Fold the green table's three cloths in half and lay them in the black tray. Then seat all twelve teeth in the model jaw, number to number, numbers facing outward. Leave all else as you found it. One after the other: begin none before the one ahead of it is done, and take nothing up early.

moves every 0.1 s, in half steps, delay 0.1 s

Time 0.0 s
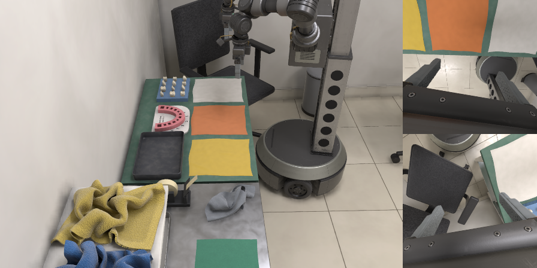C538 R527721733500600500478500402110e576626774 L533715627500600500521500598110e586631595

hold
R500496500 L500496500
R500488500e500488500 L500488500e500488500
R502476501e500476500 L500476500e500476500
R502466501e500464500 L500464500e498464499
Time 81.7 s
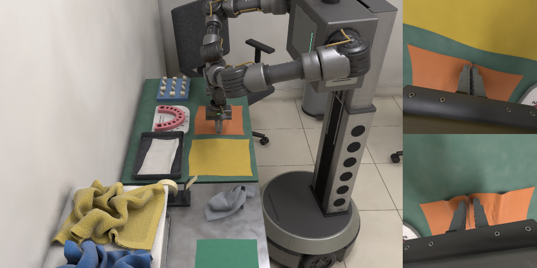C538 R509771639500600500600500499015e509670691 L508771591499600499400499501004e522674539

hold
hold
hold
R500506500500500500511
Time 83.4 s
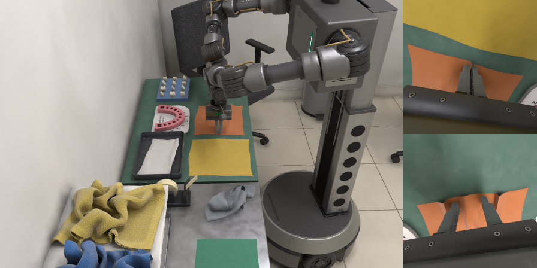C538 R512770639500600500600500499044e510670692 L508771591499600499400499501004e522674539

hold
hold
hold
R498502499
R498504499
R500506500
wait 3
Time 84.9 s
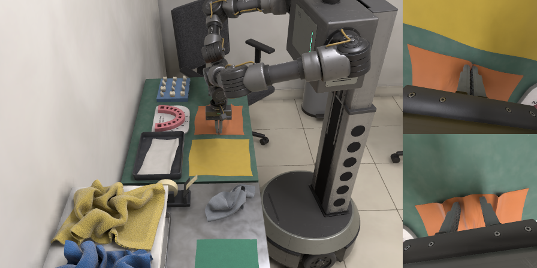C538 R512771639500600500600500499034e510671692 L508771591499600499400499501004e522674539

R499506502500500500500
hold
R500508500500500500495
hold
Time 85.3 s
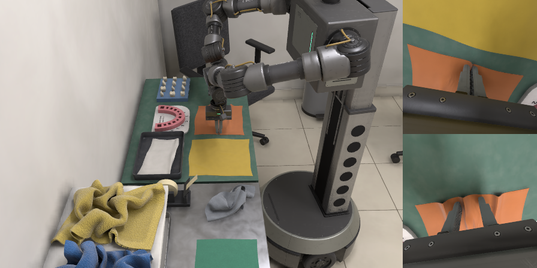C538 R512771639500600500600500499030e510671692 L508771591499600499400499501004e522674539

hold
R499506502
R499506502500500500493
hold
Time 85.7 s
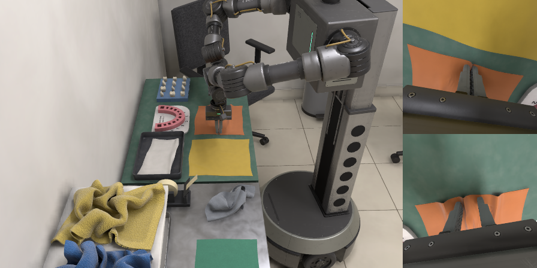C538 R512771639500600500600500499024e510671692 L508771591499600499400499501004e522674539

hold
R500508500
R500508500500500500495
hold
R497506501
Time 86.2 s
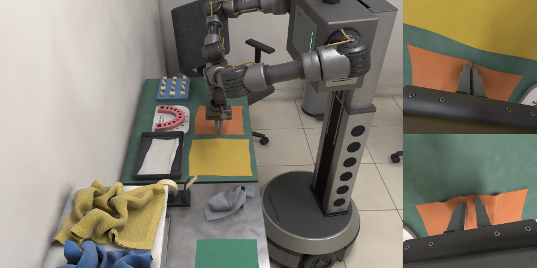C538 R512771639500600500600500499020e510671692 L508771591499600499400499501004e522674539

hold
R499506502500500500493
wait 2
R499508502
R499508502500500500495
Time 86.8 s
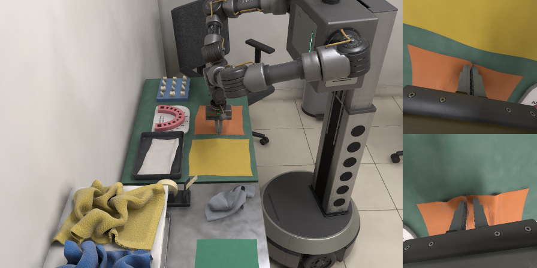C538 R512771639500600500600500499014e510671692 L508771591499600499400499501003e522674539

hold
R502506501
hold
R502508501501500498496
hold
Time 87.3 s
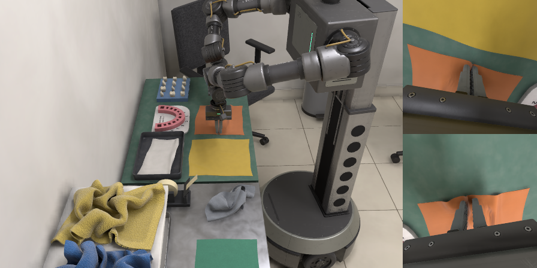C538 R511771639500600500600500499007e510671692 L508771591499600499400499501003e522674539

hold
R502506501498500499500
hold
hold
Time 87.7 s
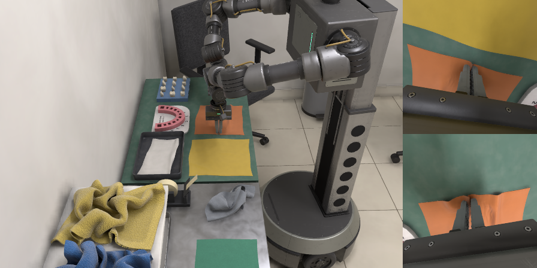C538 R511771639500600500600500499007e510671692 L508771591499600499400499501004e522674539

R504508502
hold
hold
R504506502
hold
hold
R504508502
hold
hold
hold
R504506502
hold
hold
R504508502
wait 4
R504506502
hold
hold
R504508502
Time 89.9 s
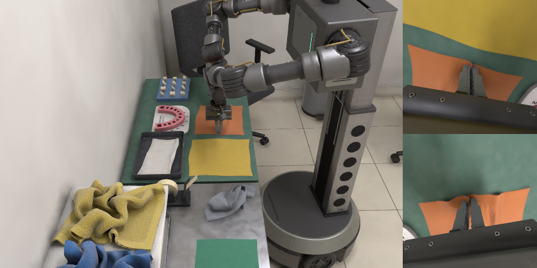C538 R511771639500600499600500499007e510671692 L508771591499600499400499501004e522674539

hold
hold
hold
R504506502
hold
hold
R504508502
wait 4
R504506502
hold
hold
R504508502
hold
hold
hold
R504506502
hold
hold
R504508502
hold
hold
hold
R504506502
hold
hold
R504508502
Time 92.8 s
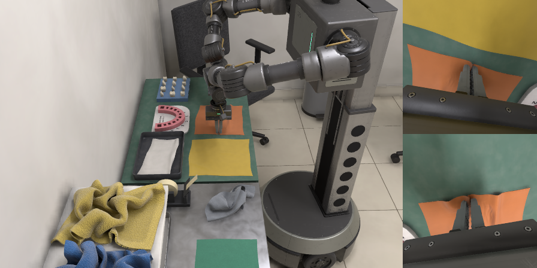C538 R511771639500600499600500499007e510671692 L508771591499600499400499501004e522674539

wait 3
R502504501 L500504500
R502500501 L500500500
R501492503 L498492499
R499484502500500500495 L498482499
R496476500 L498474499501500498495
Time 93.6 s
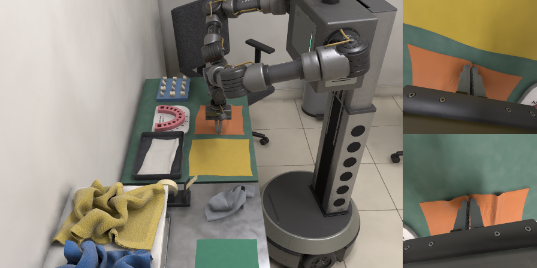C538 R511770639500600500600500499004e510670693 L507770591499600499400499501003e522673539

R496470498 L498470499
R494464499 L497466501
R493462501 L497462501
R494458499501500498500 L496458500
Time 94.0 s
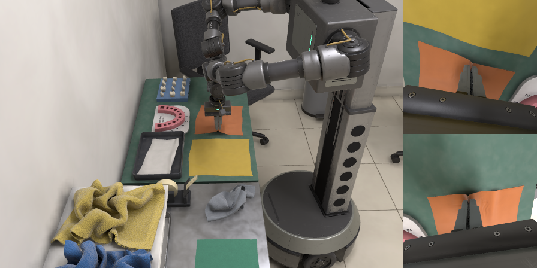C538 R510763639500600499600500499002e509665694 L507763591500600500400500501003e521668538

R494456499 L496456500e494460495
R492454498 L497454501e493450501
R493454501 L498452499e494450499
R493454501 L497452501e496450498
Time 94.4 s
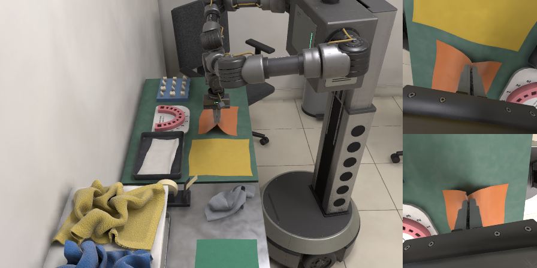C538 R508753639501600500600499499002e508658694 L506753591500600500400500501003e519659537

R493454501e495450496 L496452500e498446499
R492454498 L496454500
R494454499 L498456499
R494458499e501458498 L496458498e499458497
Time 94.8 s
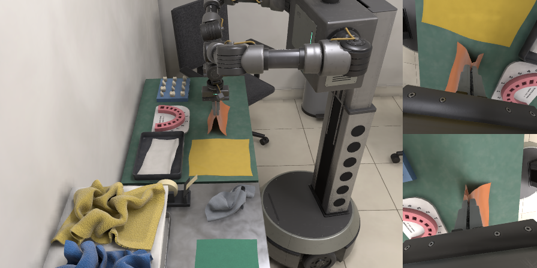C538 R507744639501600500600499499002e508649694 L505743591500600500400500501003e519649537

R493460501e499456493 L496460500e503450499
R494464499e501456494 L497464501e502458501
R496468500e503458495 L497468501
R496474500e503466495 L498474499501500498500
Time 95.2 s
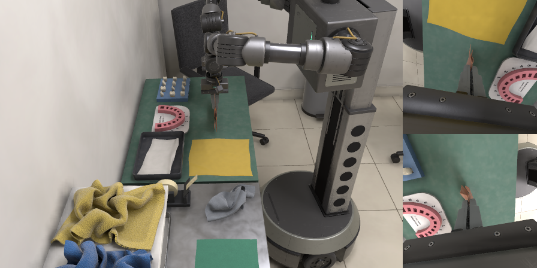C538 R505735639501600500600499499002e508639694 L504735591500600500400500501003e519641537

R496478500e504478502 L498478499
R497484501 L498484499
R500490500 L500490500
hold
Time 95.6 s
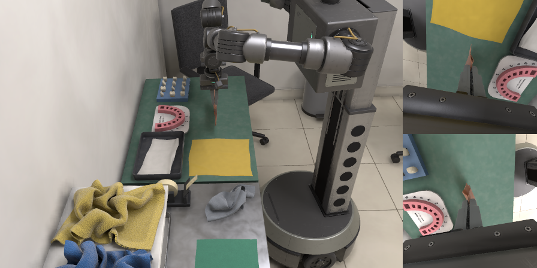C538 R505731639501600500600499499002e509636694 L504731591501600500400501501003e519639536

hold
hold
hold
hold
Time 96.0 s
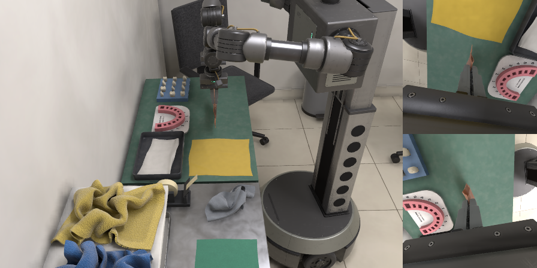C538 R505731639501600500600499499002e509636694 L504731591501600500400501501003e519638536

hold
hold
hold
hold
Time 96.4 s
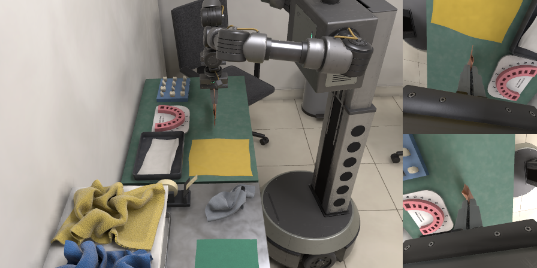C538 R505731639501600500600499499002e509636694 L504731591501600500400501501003e519638536

hold
hold
hold
hold
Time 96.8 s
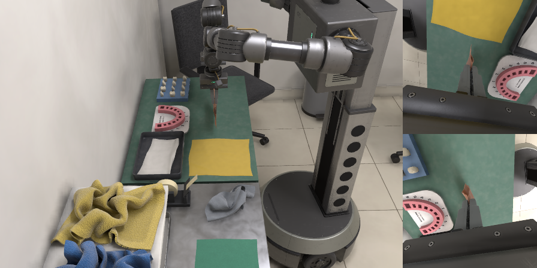C538 R505731639501600500600499499002e509636694 L504731591501600500400501501003e519638536

hold
hold
hold
hold
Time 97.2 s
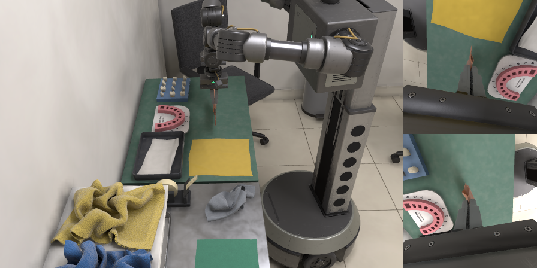C538 R505731639501600500600499499002e509636694 L504731591501600500400501501003e519638536

hold
R485494480501502503500 L486496478501502503500
R472488458503502504500 L473490458500502504500
R466486446502500505500 L466488446501500507500
R465488443501500507500 L466488446501500507500
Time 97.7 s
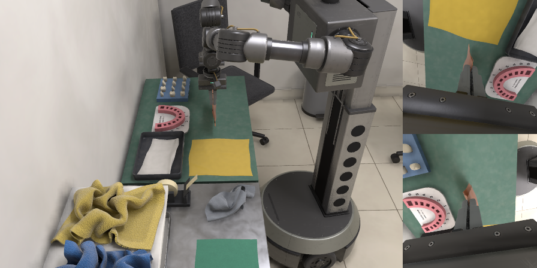C538 R501729634499600501600501498002e506635686 L500729585499600500400499502003e519637530

R464490450499500506500 L466490450499500506500
R464490454499500506500 L464490454499500506500
R463490456498500508500 L463490453499500506500
R463490453500500509500 L461490452501500507500
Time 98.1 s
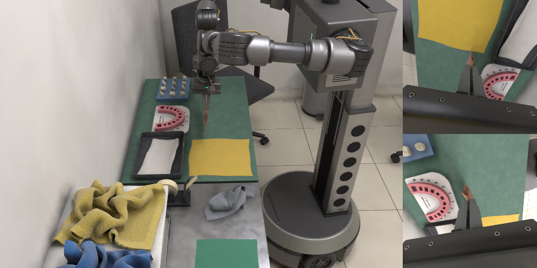C538 R494727623495600501600505498002e504634676 L493727575494600500400494502003e520634521

R461492452501500507500 L461492452500500509500
R460492454501498507500 L462492455500498509500
R459494456500498509500e495492451 L461494457500498509500
R458496458499500511500 L458494458500500509500
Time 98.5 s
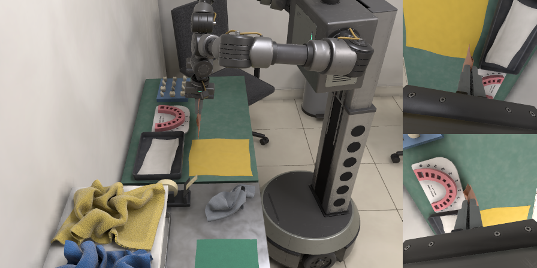C538 R485726613489599501599511499002e502633666 L485725564488599501401488501003e521633514

R457496460500500509500 L457496460500500509500
R457498460500500509500 L457498460500500509500
R455498459499500511500 L455500459500500509500
R453500460499500511500 L453500460499500511500
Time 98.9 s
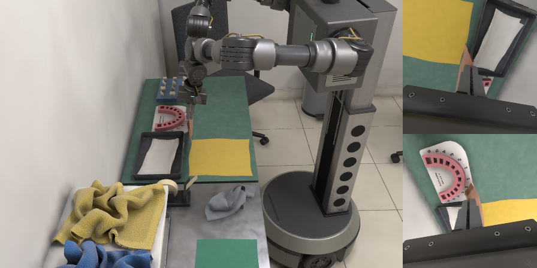C538 R476725604483599501599517499002e502633656 L476725555482598500402482501003e521633509

R451500459501500512500 L450498461500500513500
R449500458500500513500 L449500458500500513500
R446500456499500515500 L446500456500500513500
R445502458499500515500 L443500457500500513500
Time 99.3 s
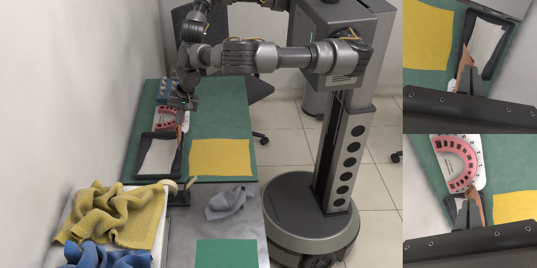C538 R466725595475597501597525499002e502635646 L465725547474597500404474501003e522634505

R444502460499500515500 L442500459500500513500
R443500462500500513500e509506444 L443502462501500516500
R444500464500500513500 L444500464501500516500
R446500465502500514500 L446500465500500513500
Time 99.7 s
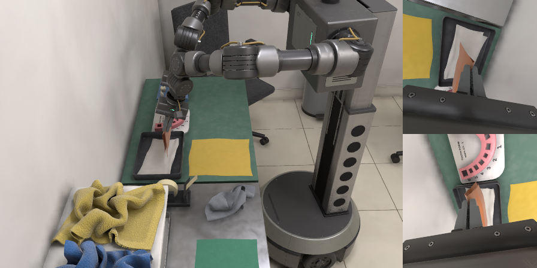C538 R454725587466594501594534499002e504637634 L453725538464593501407464501003e523637502

R448500470500500513500 L448500469501500512500
R450500474500500513500 L452502475499500511500
R455502483499500511500 L456500481499500511500
R460502485500500509500 L460500487500500509500
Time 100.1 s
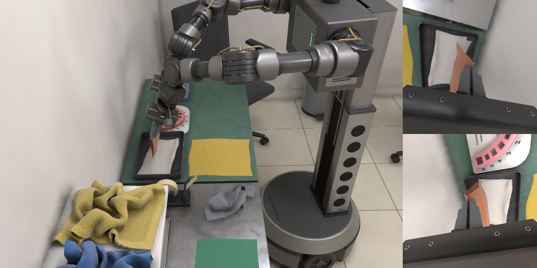C538 R443726580457590502590543499002e506642625 L442726531457590501410457501003e522640503

R461504488501500507500 L462502491501500507500
R462506491499500506500 L463506493499500506500
R463512493499500506500 L463510493499500506500
R464514496 L463514493499500506500
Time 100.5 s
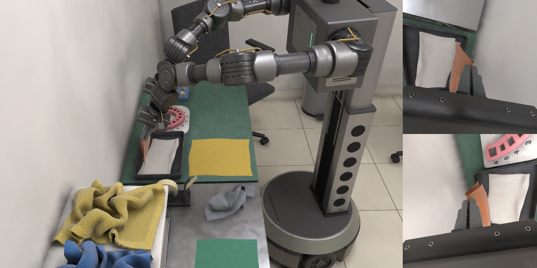C538 R435727578453588501588547499002e509648617 L434726529453588501412453501003e521644507

R467518495500500504500 L466516497500500504500
R470518497500500504500 L471516495
R479520499500500504500e523550460 L481518498501500503500
R486516498e517538475 L487518500
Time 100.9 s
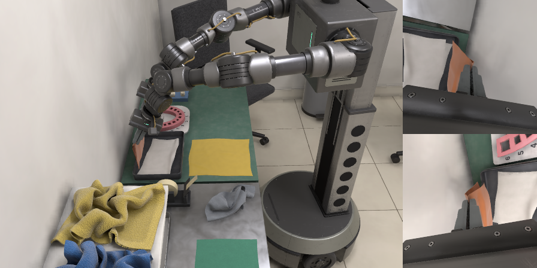C538 R428731577451587501587549499002e515659607 L427730528451587501413451501003e519650513

R495514497e511526487 L494518499
R501516498e505516494 L500518500499500502500
R503520499 L504520500
R504520500 L504520500
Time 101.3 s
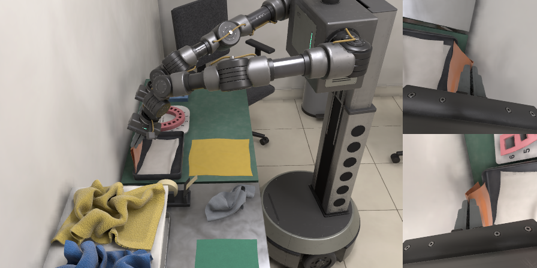C538 R427734577450587501587550499002e516664606 L426734528450586501414450501003e519654514

R506522501 L507522499
R508522502 L509520500
R512522503e495502511 L512520499
R515520501e490496517 L515518501
